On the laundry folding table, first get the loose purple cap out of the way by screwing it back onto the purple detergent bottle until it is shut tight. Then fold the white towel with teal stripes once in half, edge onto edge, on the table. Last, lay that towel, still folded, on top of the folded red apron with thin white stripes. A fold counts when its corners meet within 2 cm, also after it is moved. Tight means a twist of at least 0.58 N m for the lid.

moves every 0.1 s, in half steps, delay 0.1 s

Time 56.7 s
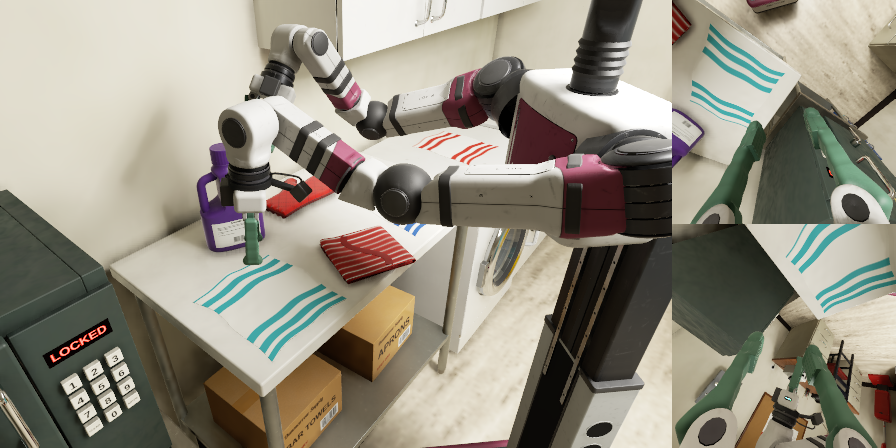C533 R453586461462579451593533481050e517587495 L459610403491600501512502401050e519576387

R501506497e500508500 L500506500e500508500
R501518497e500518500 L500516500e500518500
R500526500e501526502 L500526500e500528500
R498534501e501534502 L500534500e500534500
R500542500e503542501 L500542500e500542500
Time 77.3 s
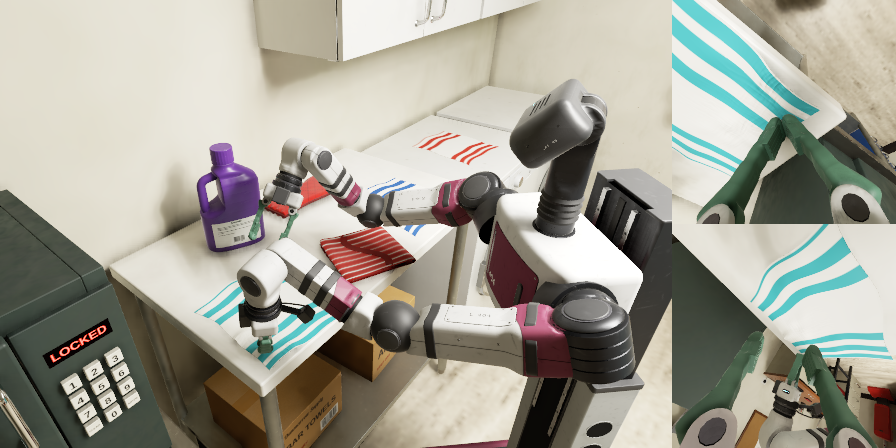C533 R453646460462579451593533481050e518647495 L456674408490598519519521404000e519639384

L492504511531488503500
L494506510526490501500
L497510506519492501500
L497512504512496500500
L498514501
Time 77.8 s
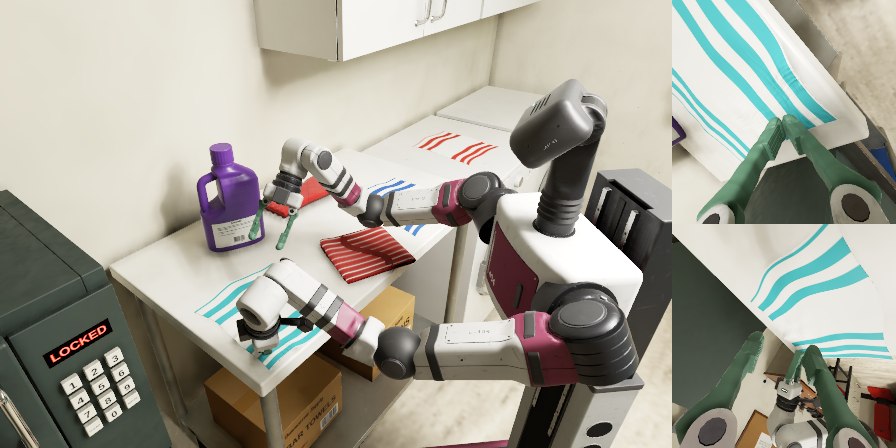C533 R453646460462579451593533481050e518647495 L455676411485589542528545415000e520648378

L502510499
L503504498
L509502492500496500500
L515504489500494500500
L517502486500494500500
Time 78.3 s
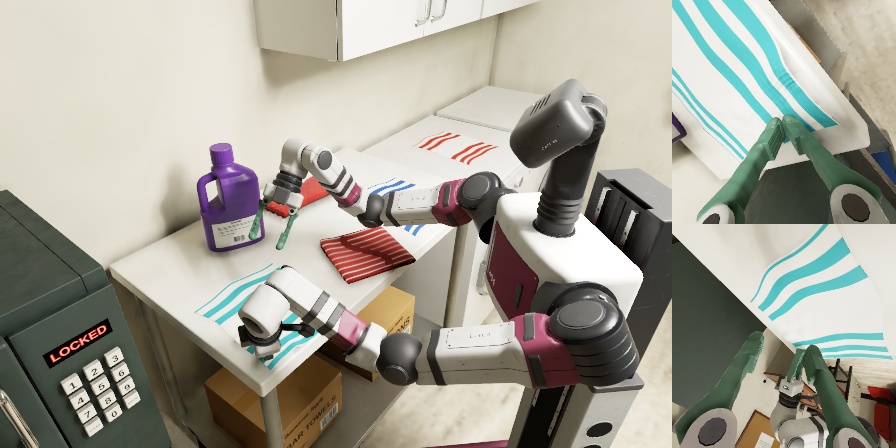C533 R453646460462579451593533481050e518647495 L455678410484588544529547416000e521651377

L518502483500494500500
L518504483500494500500
L518502483499494498500
L515502487499494498500
L508504491
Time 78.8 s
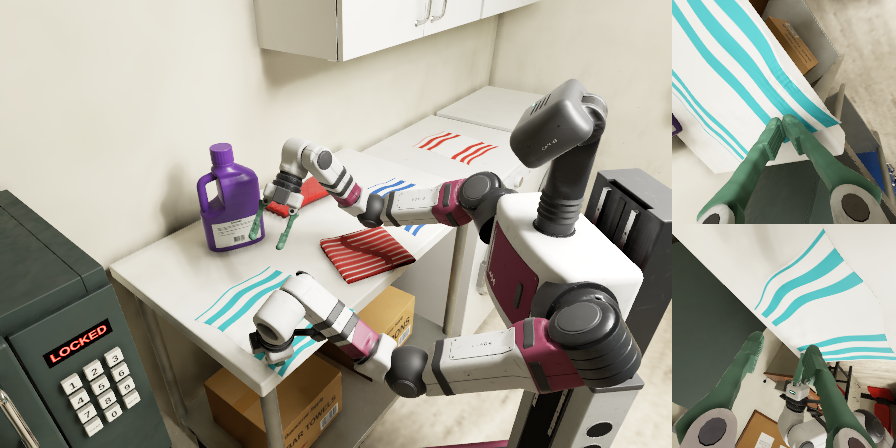C533 R453646460462579451593533481050e518647495 L460678406481588543533547418000e525658377

L504502495
hold
hold
hold
R500492500 L500496500
R500480500e501482502 L500484500e500484500
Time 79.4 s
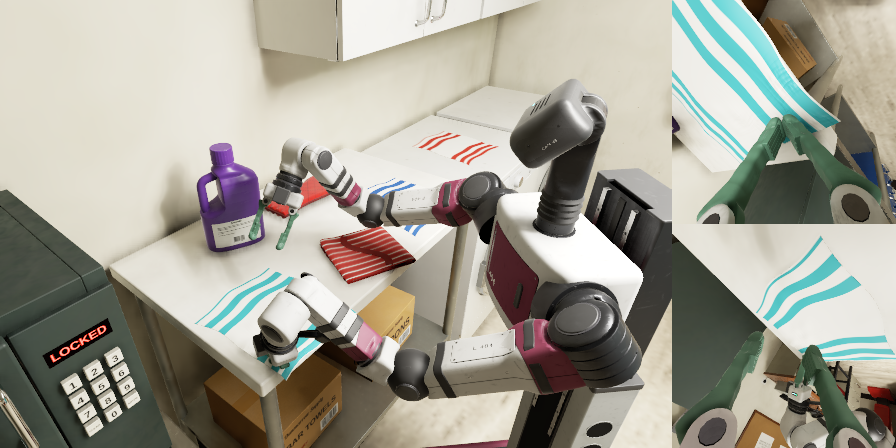C533 R453646460462579451593533481050e518647495 L462678405481588543535547419000e526659377

R500468500e501468502 L500468500e500466500
R502458499e500458500 L502456499e499456498
R502450499e498454501 L502448499e497454499
R500450500e498454501 L500450500e497454499
R500456500e501458502 L500456500e499458498
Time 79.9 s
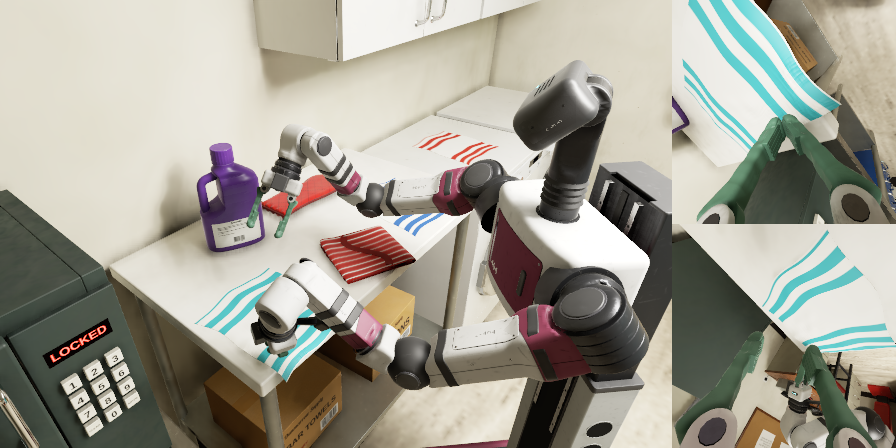C533 R453636460462578451592533481050e517638495 L462669405481588543535547419000e525650376

R500460500e501460502 L500460500e500460500
R500460500e501460502 L500460500e500460500
R500460500e501460502 L500460500e500460500
R500460500e501462502 L500460500e500460500
R500462500e501462502 L500462500e500462500
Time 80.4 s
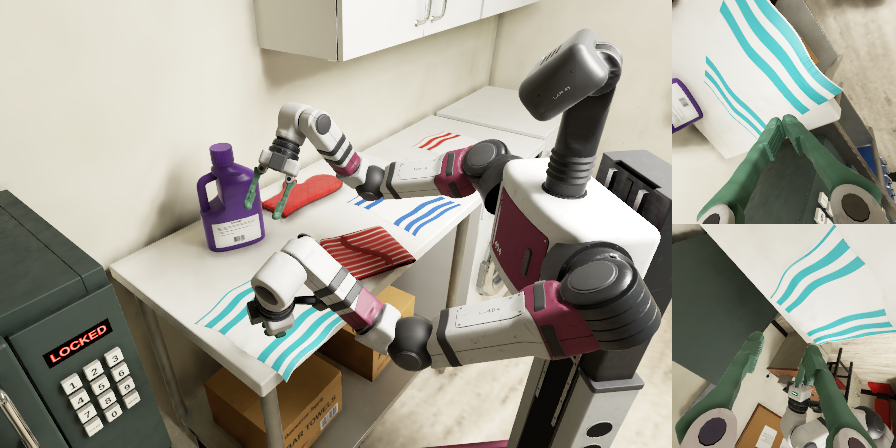C533 R453625460462579451593533481050e517626495 L461658405481588543535547419000e525638376

R500460500e501462502 L500462500e500462500
R500460500e500462500 L500462500e500462500
R502464499e503464501 L502462499e502462499
R502464499e503464501 L502462499e502462499
R500468500e503466501 L500468500e503464501
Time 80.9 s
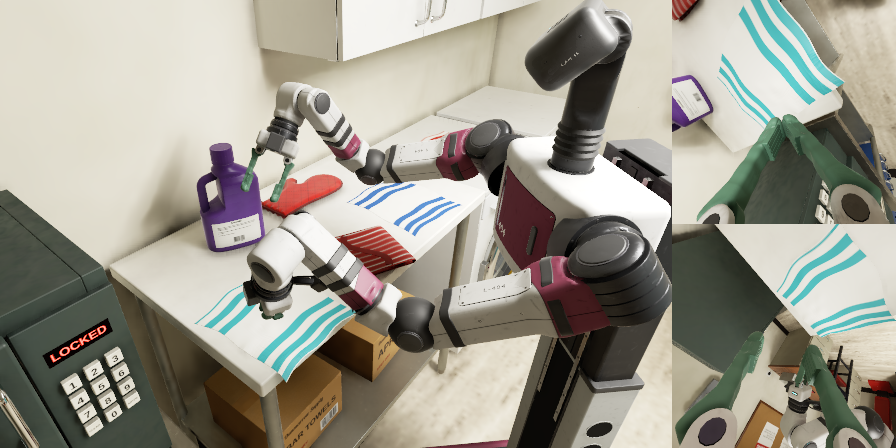C533 R453614460462579451593533481050e517615495 L461646405481588543535547419000e525628376

R500478500e504476500 L500478500e503472501
hold
hold
hold
hold
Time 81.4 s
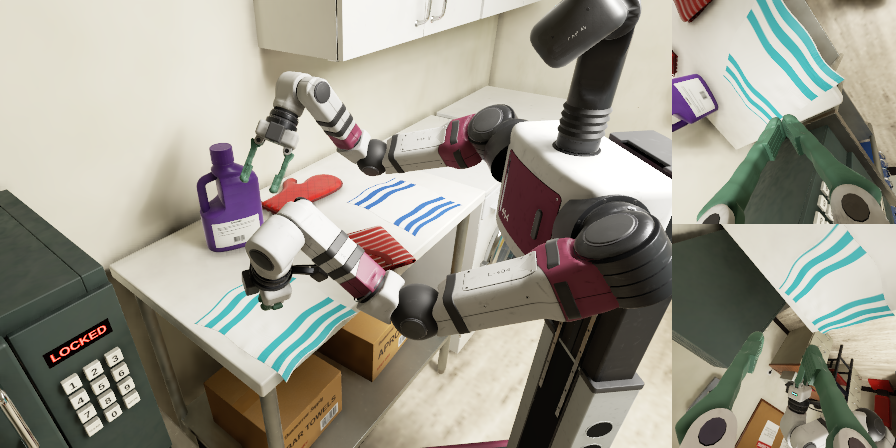C533 R453609460462579451593533481050e518610495 L462641405481588543535547419000e526622377

hold
R510510494496504497505 L501502497503500501540
R522526490492510493500 L502510495505500502540
R540548482482518485500 L502518492508500502540
R557566475473524476500 L502524487512500505540
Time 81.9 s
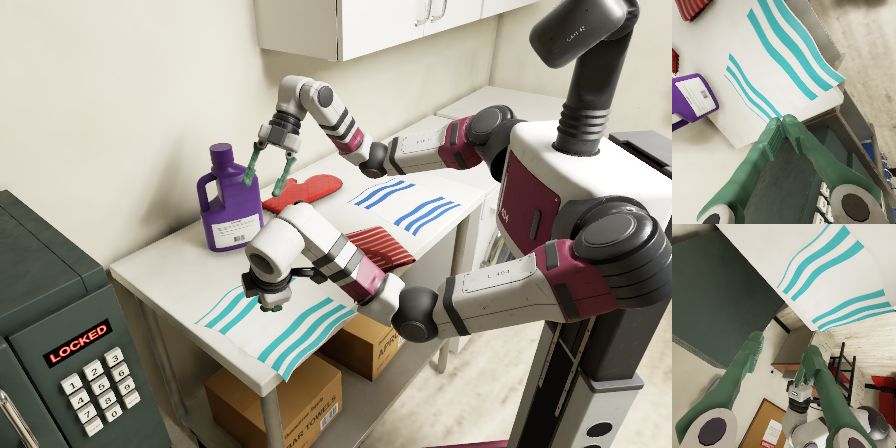C533 R455611460462578451592531478050e520613496 L461642405481588544534548419000e526623376

R568572471464530469500 L503530485515502506540
R574572468461534463500 L507530484516502505540
R574570468459534459500 L509530483516500505540
R571566467458534457500 L508530482515500506500
R566562470459534456500 L510530481515500506500
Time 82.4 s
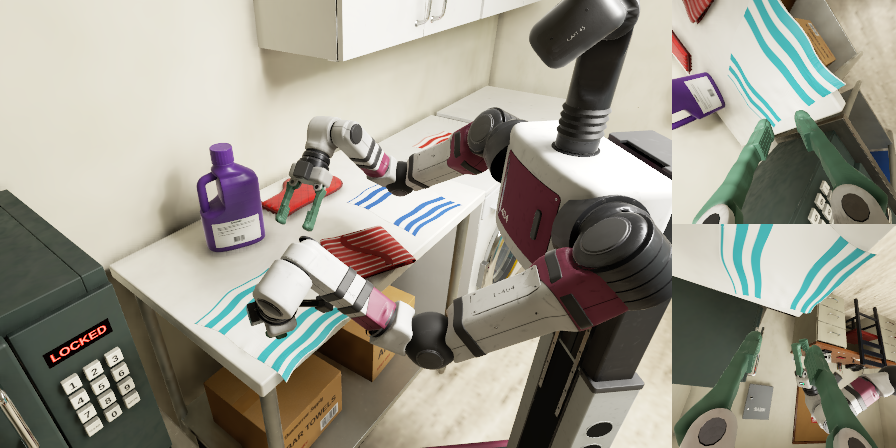C533 R473631451468570436584490446055e538630504 L463650400477580556532560427032e531632369

R563558474459534456500 L512528480515498506500
R560554476458536455500 L513526481515498506500
R556552478461536455500 L515524482513498507500
R555550480462536457500 L519524480513498507500
R556546482462538457500 L519524478513498507500
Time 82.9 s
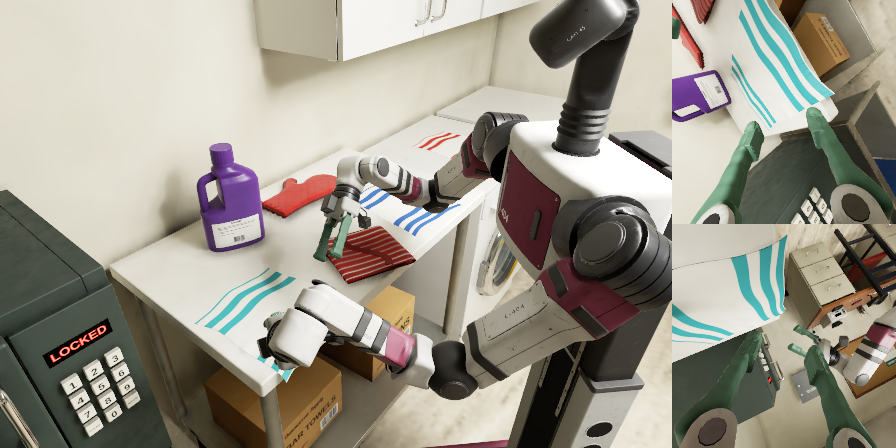C533 R490647444469555422547438437055e561643503 L466658395472570566529571436055e539641362

R555544487462540457500 L520522479513498507500
R554542490466540460500 L520522482513498507500
R549538493470540464500 L514526488510498506500
R540536498473538469500 L508530493510500506500
R526540501483532478500 L503534498510500506500
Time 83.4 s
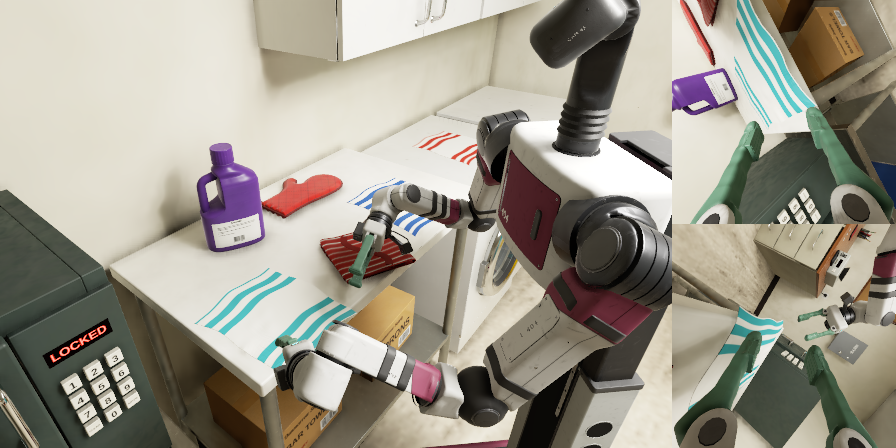C533 R505659441457542420495410456055e589652492 L471665390467560573525580445055e549648356

R514542501494524485500 L501536502509500504500
R504544500501518490500 L497534504509500504500
R499544498505516493500 L497532502509500504500
R499534498506512494500 L498524501506500503500
R500520500505506497500 L500514500
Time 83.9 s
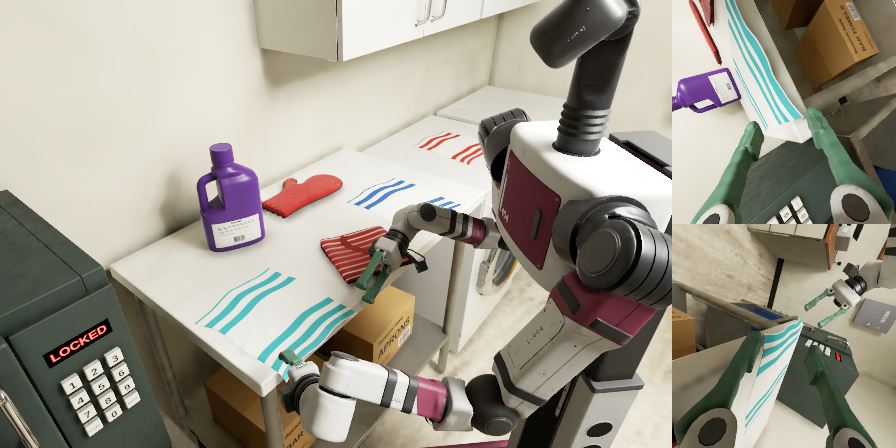C533 R509670441445543429473410466055e601655475 L471674391465551578521586453055e552649354

R500508500
L501502502500498500500
hold
R500500500
hold
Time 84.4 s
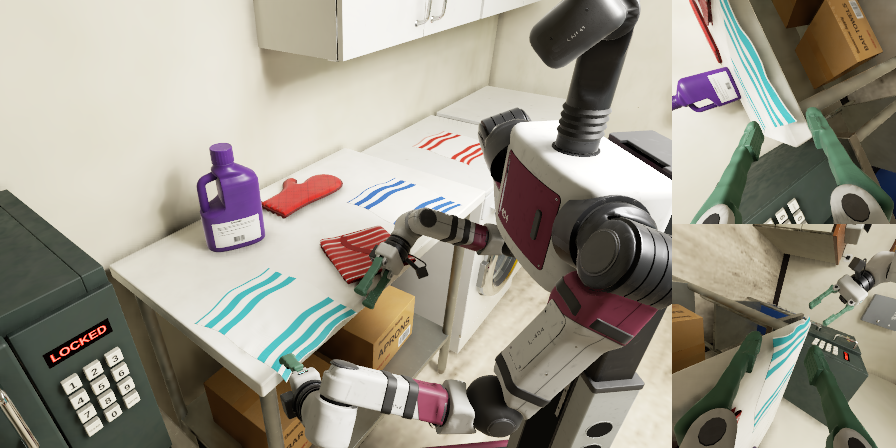C533 R509673441444545431471411465055e601655471 L471676391464550579521587454055e553650354

R496502497 L499502503503498501500
R494504497500502500500 L497504506505496502500
R489506492 L496508509506494503500
R487508489500502500500 L493510513507490505500
R484510488500504500500 L491510517506492503500
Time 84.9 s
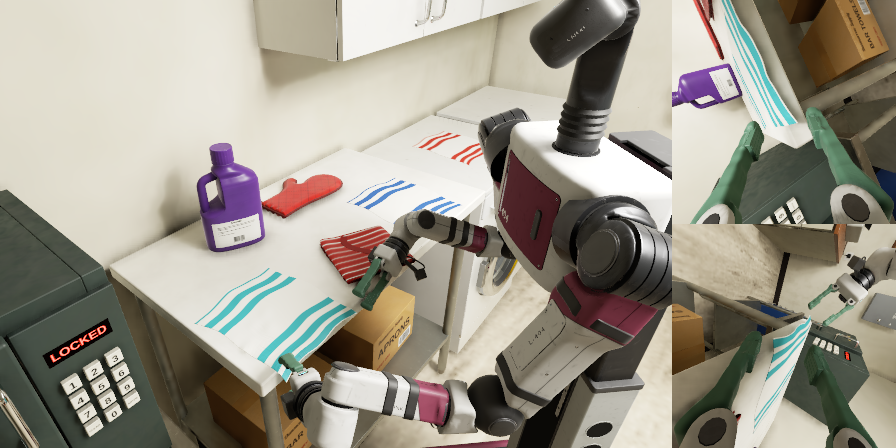C533 R507674440443545431471411465055e600656469 L470677392461547579521588458055e554650355

R484510488 L489506518505494502500
R484510488500502500500 L487500519
R486508487 L487498519501498502500
R486508487 L488498516
R487508489 L491496512
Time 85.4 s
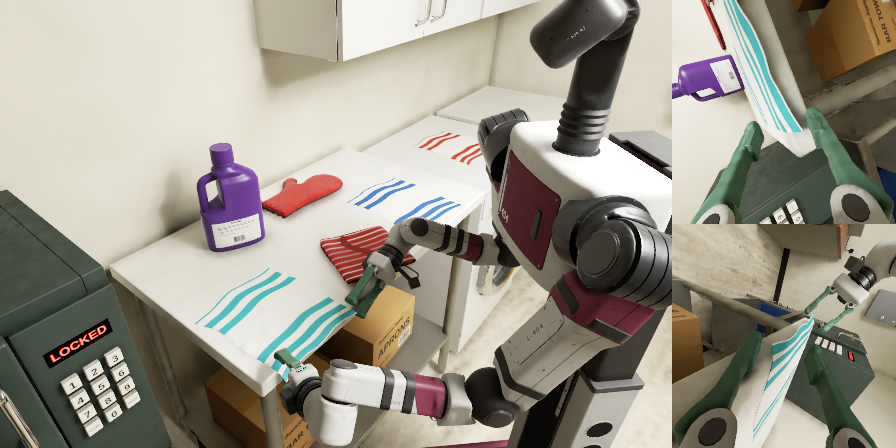C533 R504676437442545433470411466055e597657463 L468678396456543579521590463055e554650359

R490506490500502500500 L493494508
R492502493 L496496505
hold
hold
R498500501
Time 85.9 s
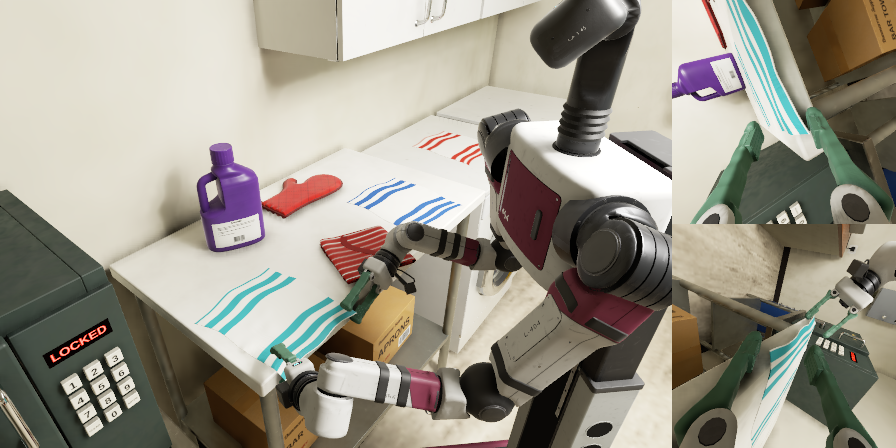C533 R501678434441545433470411466055e594657460 L466677399456543579521590463055e552649360

R498500501501500502460 L500500500502500499460
R498500501501500502460 L500500500502500499460
R498500501500500500460 L500500500500500500460
L498500501500500500460
R498500501500500500460 L498502501500500500460
R498498501501500502460 L500500500500500500461
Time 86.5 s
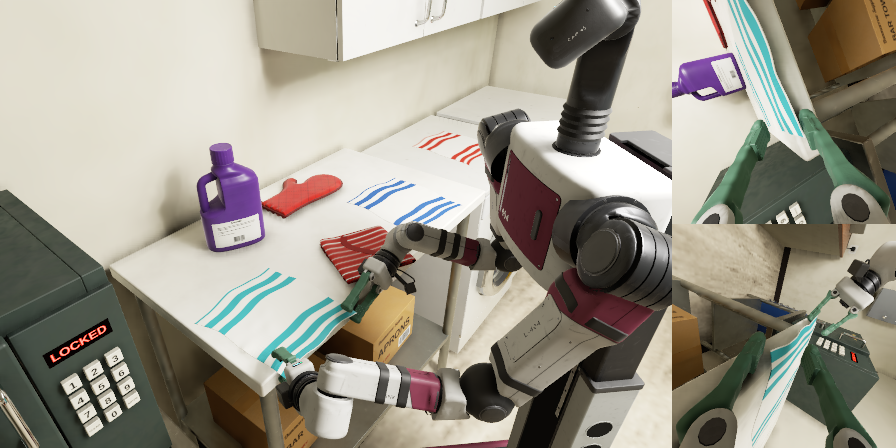C533 R501678434441545433470411466046e594657460 L466677399456542579521591463039e552649360

R497498499501500502461
hold
hold
R498498501
L498500501
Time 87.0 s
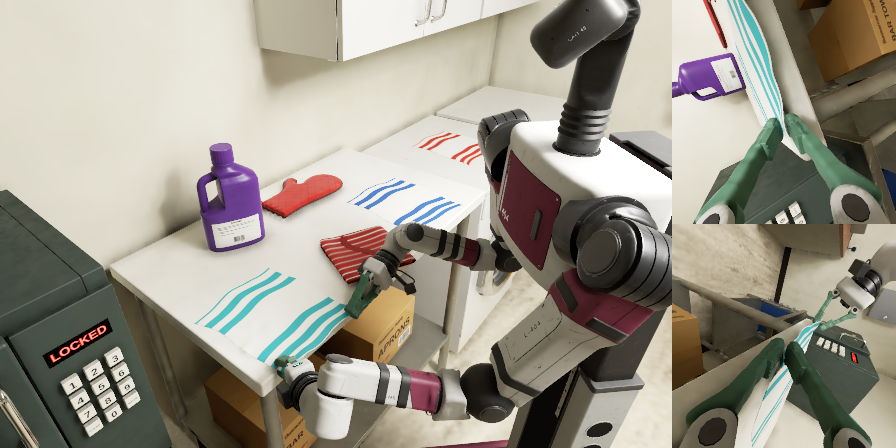C533 R501678434441546433470411466002e594657459 L466677399456542579521591463002e552649360

hold
hold
hold
hold
hold
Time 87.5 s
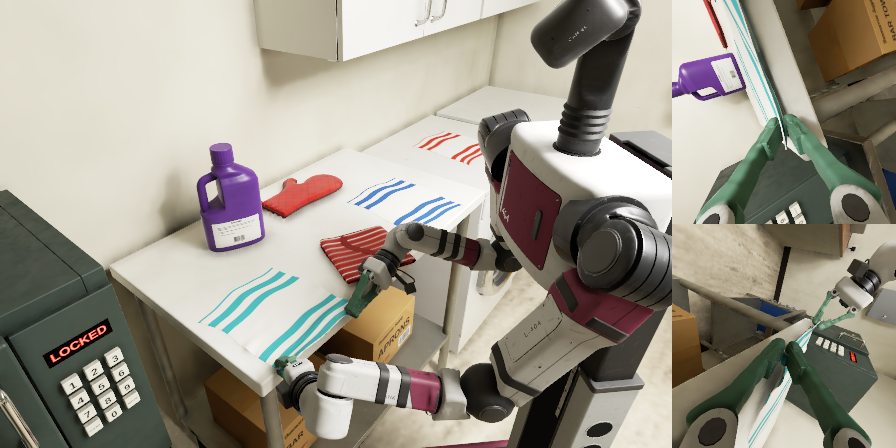C533 R501678434441545433470411466001e594657459 L466677399456542579521591463002e552649360

hold
hold
hold
hold
hold
hold
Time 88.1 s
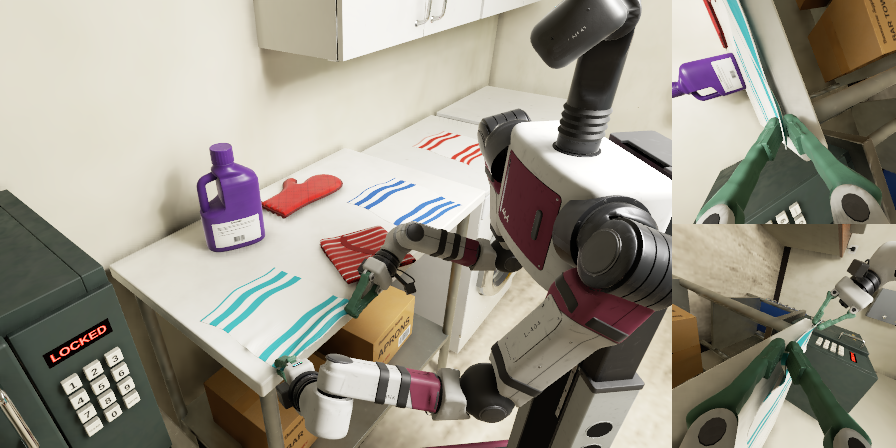C533 R501678434441545433470411466001e594657459 L466677399456542579521591463002e552649360

hold
hold
hold
hold
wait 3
R497494504497500499500 L498494501
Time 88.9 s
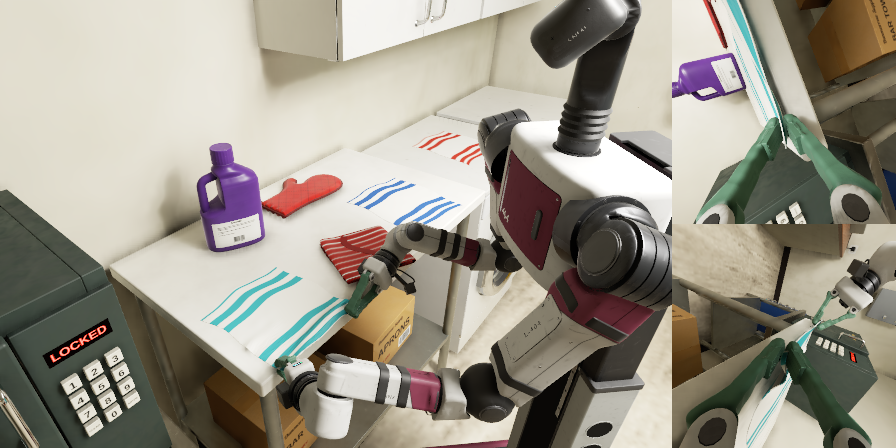C533 R501678434441545433470411466001e594657459 L466677399456542579521591463002e552649360

R497484504495500496500 L498486501
R494470506492502493500 L499476503
R494460506487502489500 L499466503
R494452506483500486500 L499458503
R492446507482498485500 L499454503
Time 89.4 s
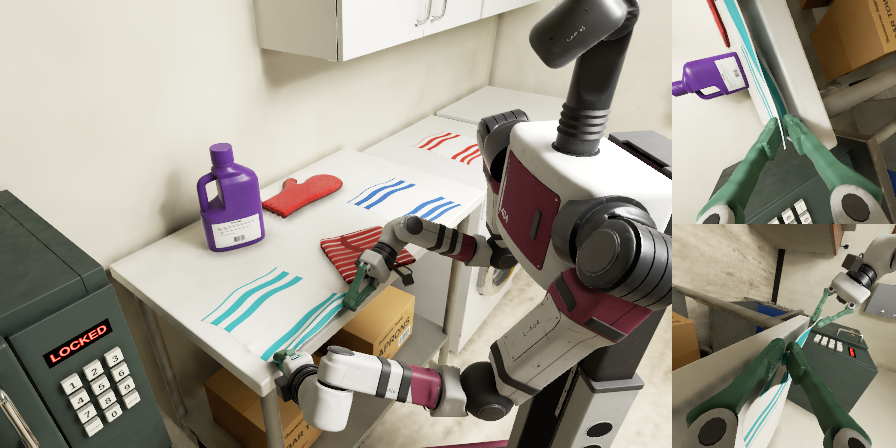C533 R499672435443544431465410472001e592658464 L466672399456542579521591463002e552649361

R492438507479498480500 L497446504
R491432508475498475500 L496440505
R491428508474496474500 L497436504
R491424508473496472500 L497434504
R492424507474496471500 L497432504
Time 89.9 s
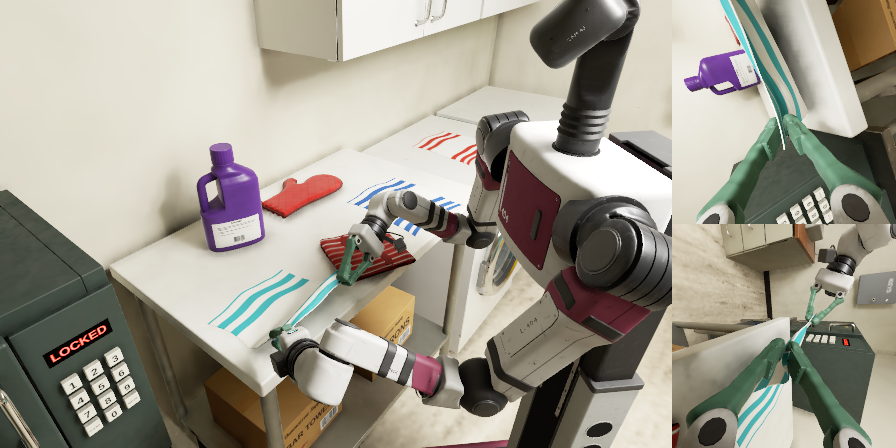C533 R497655437453539421448416489001e581655485 L465657400456542579521591463002e550648362

R494424506476496470500 L499430503501500502500
R497422502479494471500 L500432500
R500420500482492471500 L502432499
R500422500484492472500 L502430499503500501500
R498424501487494473500 L502432499
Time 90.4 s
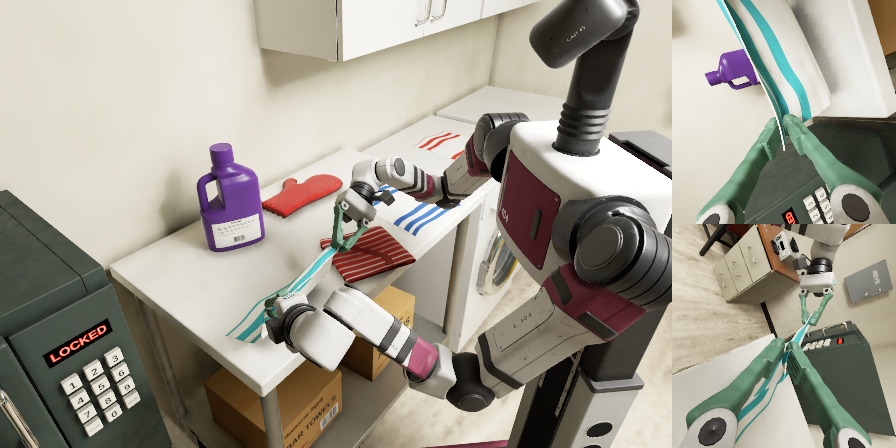C533 R496633438468534411426433501001e566639510 L465638401455542579521591463002e544644361

R499428498490494478500 L502434499
R499432498493496483500 L502436499501502502500
R500436500495496487500 L503438496
R502438499497496490500 L503440498503500501500
R502440499498498492500 L503444498503500501500
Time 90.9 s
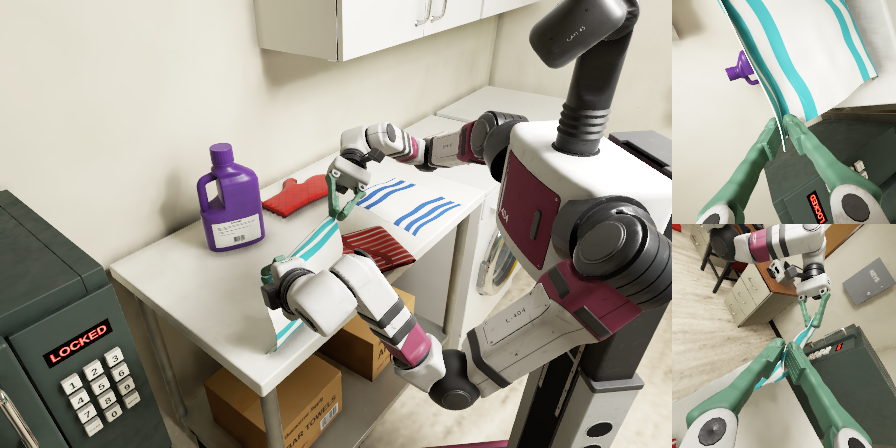C533 R496614438479532408414449502001e555619522 L465620400455541579520591464002e537639358

R502444499498498492500 L503446498
R502458499499498494500 L502458499501500502500
R502474499500498496500 L502474499
R500488500 L502488499
hold
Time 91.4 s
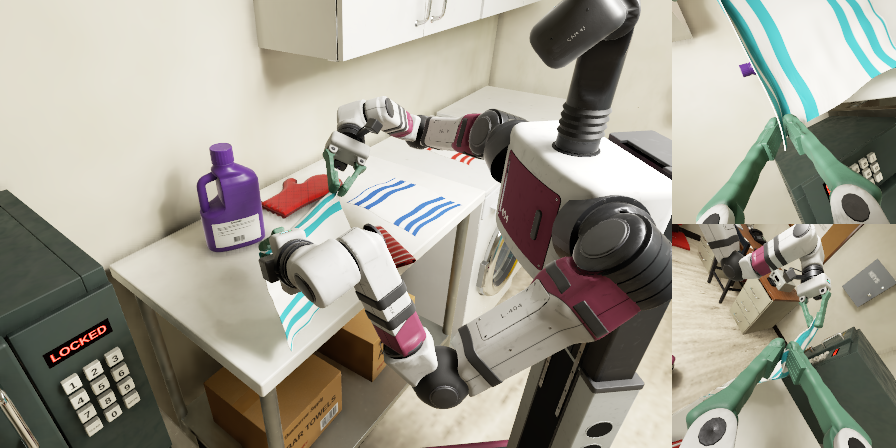C533 R496601438483533407411455501001e550606526 L466607400455540580519592465002e531633354

hold
hold
L499500498
R499500498
R498500497
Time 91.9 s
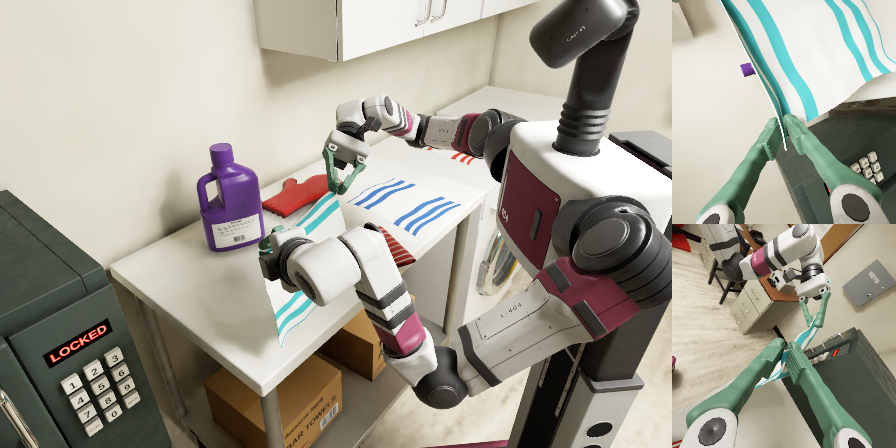C533 R496600438483532407410455501001e550606526 L466607400455539580519592466002e531633354

hold
hold
hold
hold
hold
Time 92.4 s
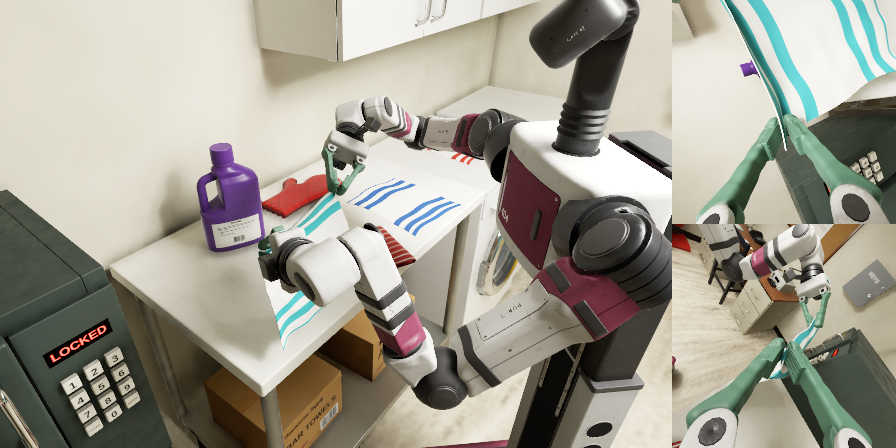C533 R496600438483532407411455501001e549607525 L466607400455539580519592466002e531633354

hold
hold
hold
hold
hold
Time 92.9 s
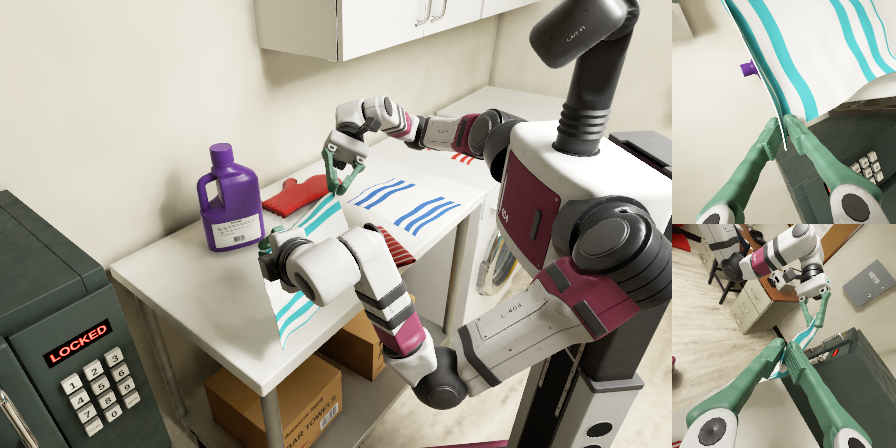C533 R496600438483533407411455501001e549607525 L466607400455539580519592466002e531633354

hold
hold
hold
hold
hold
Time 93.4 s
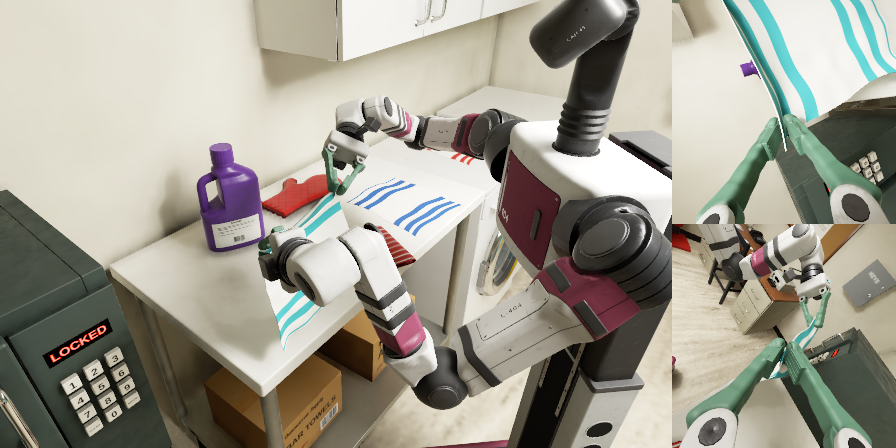C533 R496600438483533407411455501001e549607526 L466607400455539580519592466002e531633354

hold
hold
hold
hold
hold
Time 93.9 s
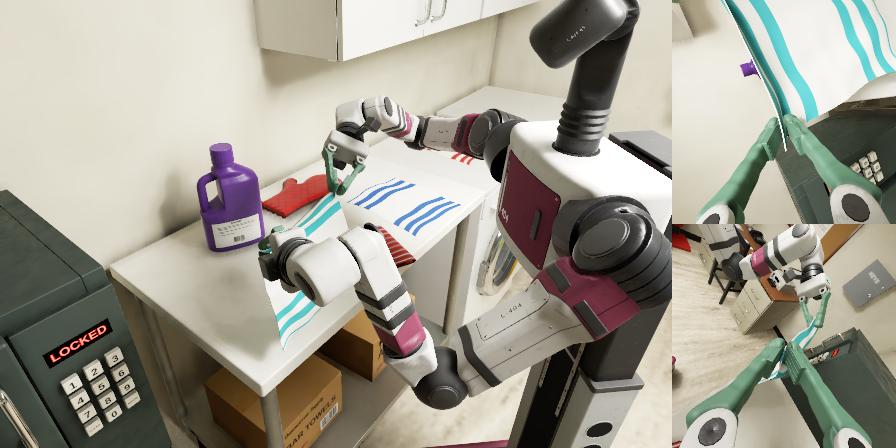C533 R496600438483533407411455501001e549607525 L466607400455539580519592466002e531633354

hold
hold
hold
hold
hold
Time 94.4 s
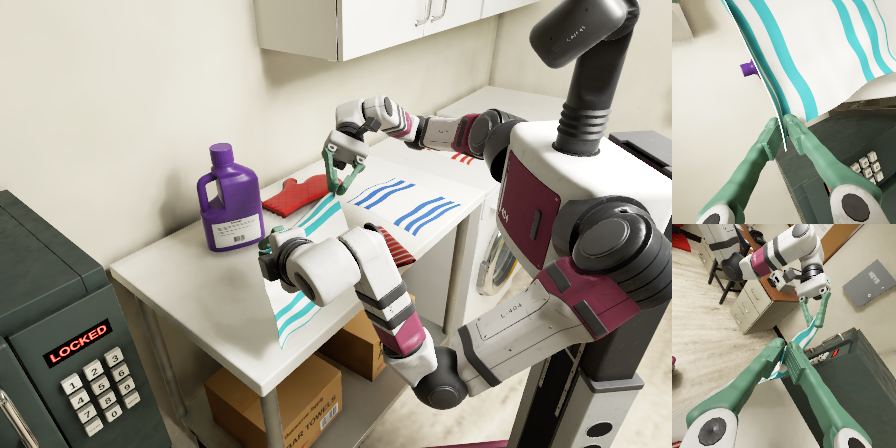C533 R496600438483533407411455501001e549607526 L466607400455539580519592466002e531633354

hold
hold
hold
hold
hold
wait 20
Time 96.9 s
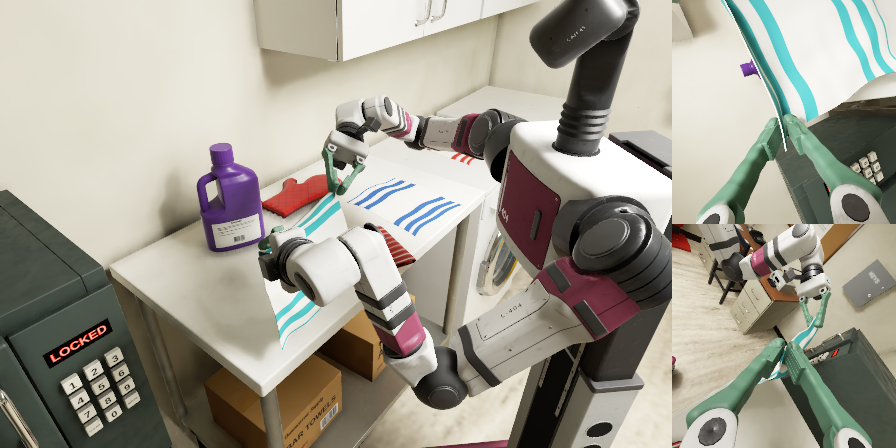C533 R496600438483533407411455501001e549607526 L466607400455539580519592466002e531633354

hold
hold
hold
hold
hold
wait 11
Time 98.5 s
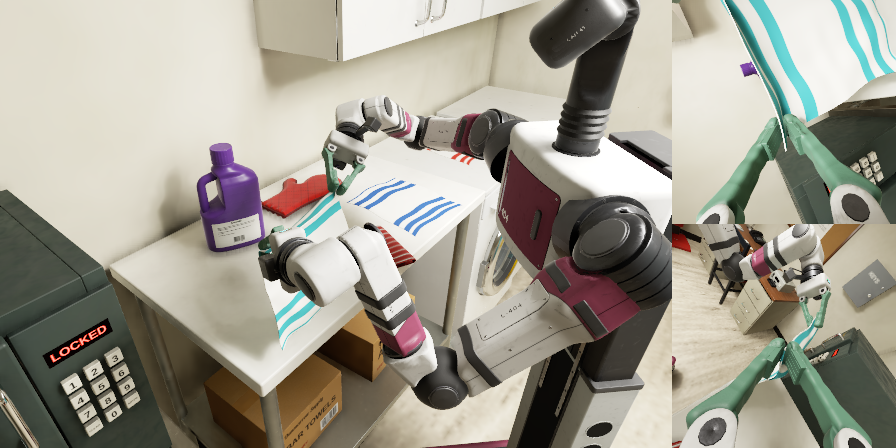C533 R496600438483533407411455501001e549607526 L466607400455539580519592466002e531633354

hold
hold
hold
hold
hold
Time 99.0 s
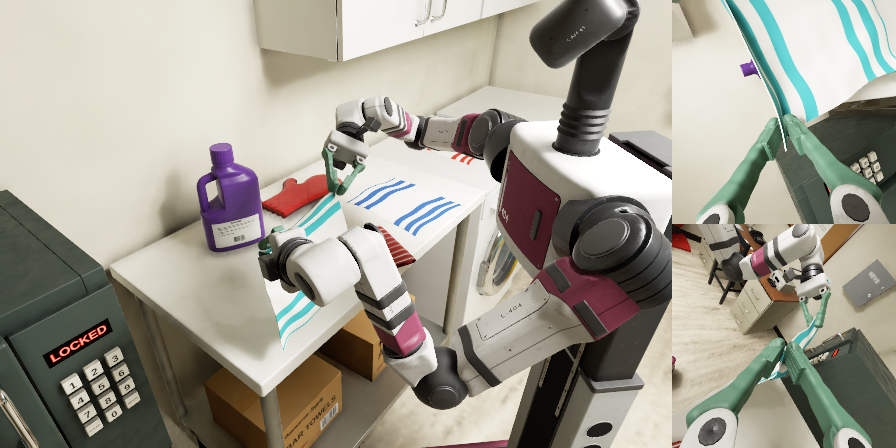C533 R496600438483533407411455501001e549607525 L466607400455539580519592466002e531633354

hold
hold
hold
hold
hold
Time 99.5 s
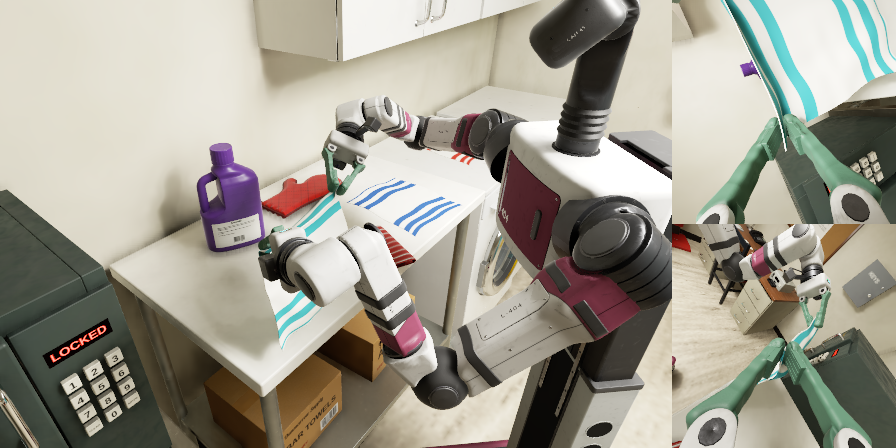C533 R496600438483533407411455501001e549607525 L466607400455539580519592466002e531633354

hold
R498506501500502500500 L497506502
R494514501500504500500 L491514505
R486524503503506501500 L485524506
R482534505504510500500 L480534509
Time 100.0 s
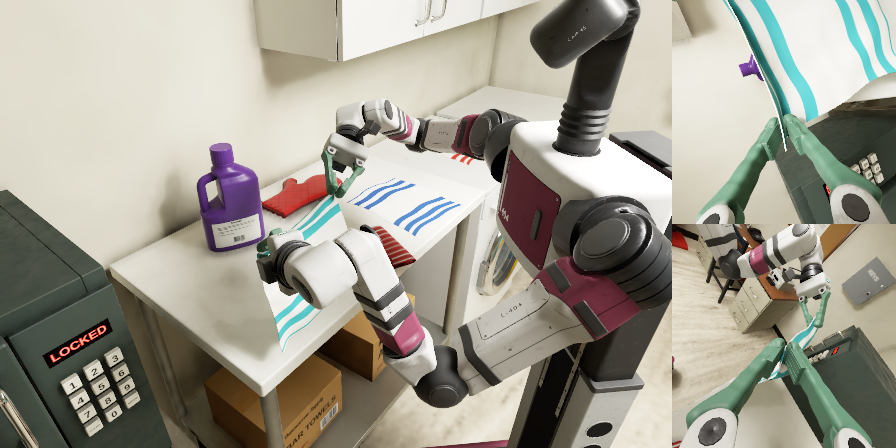C533 R495602438481533407411455502001e550609525 L465609401455539580519592466002e531633355

R479538507503512498500 L476538511
R478538510503512498500 L475538512
R476534514504514500500 L472532516
R473526517505516502500 L470526519500498500500
R469524522507518501500 L469522522
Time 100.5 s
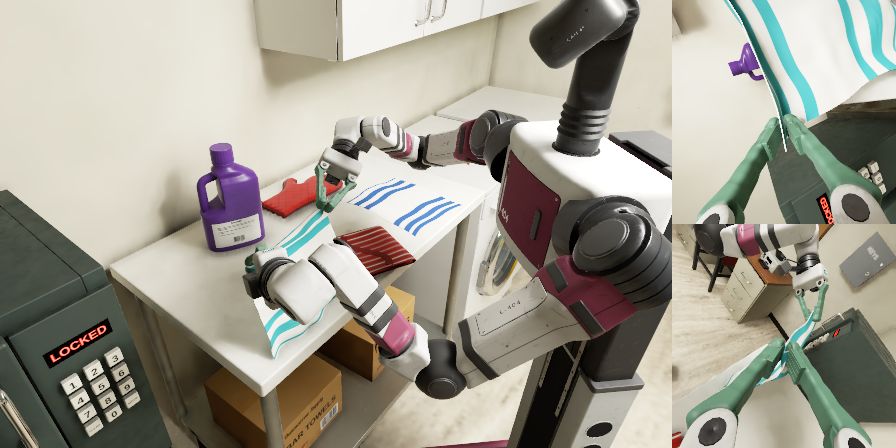C533 R488612441471536411411456511001e551619521 L457619404455539580519592466002e532634359

R467522523507520501500 L468520525498498501500
R468522525505518502500 L468522525497496499500
R466526526505516502500 L469526527
R467530528508516502500 L469528527500496500500
R467536528509514504500 L467534528499496498500
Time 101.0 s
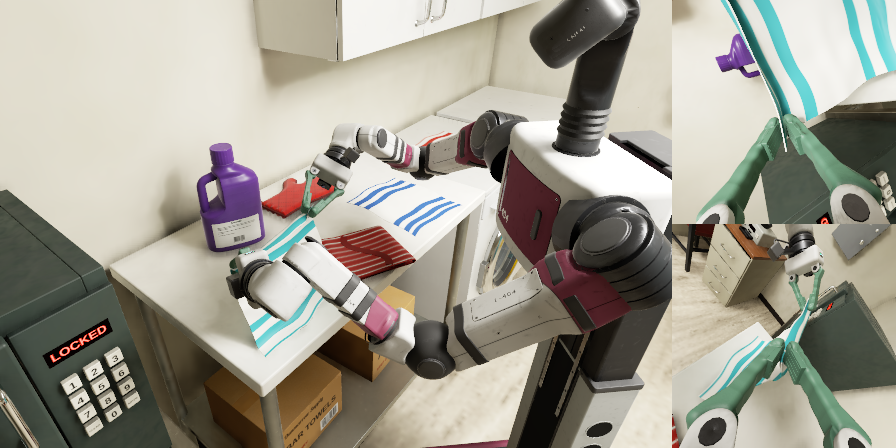C533 R480618447458540419414454522001e552625518 L449625411454541579521591465002e530631365

R466540529509512504500 L467538528497496499500
R466540529509512504500 L469540527498496501500
R469544527509510504500 L471540526498496501500
R474546524510508506500 L473542522497496499500
R479548519511504508500 L479544516497494499500
